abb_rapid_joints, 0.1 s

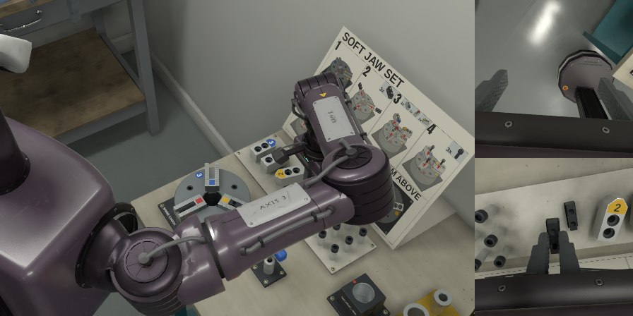R joints 103 39 -120 83 -69 12 -15, 548 -262 946, 0 0 -100, 52 85 0, 11. L joints -25 145 26 90 -78 48 120, 495 346 1214, 0 0 -100, 0 -100 0, 110. Torso joints 777. Base. Camera -191 -500 1973, 55 31 -78, 51 -86 1
T_ROB_R: MoveAbsJ [103.2,39.5,-120.2,83.0,-69.3,12.4,-15.5], vmax, fine, tool0;
T_ROB_R: g_MoveTo 10.8;
T_ROB_L: MoveAbsJ [-24.6,145.2,26.3,89.6,-77.8,48.4,120.5], vmax, fine, tool0;
T_ROB_L: g_MoveTo 110.0;
Set_torso [777.3];
Set_base [0.0,0.0,0.0];

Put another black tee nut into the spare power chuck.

T_ROB_R: MoveAbsJ [103.4,37.1,-113.3,85.9,-75.5,11.5,9.9], vmax, fine, tool0;
T_ROB_R: g_MoveTo 0.0;
T_ROB_L: MoveAbsJ [-24.6,145.2,26.3,89.5,-77.8,48.4,120.4], vmax, fine, tool0;
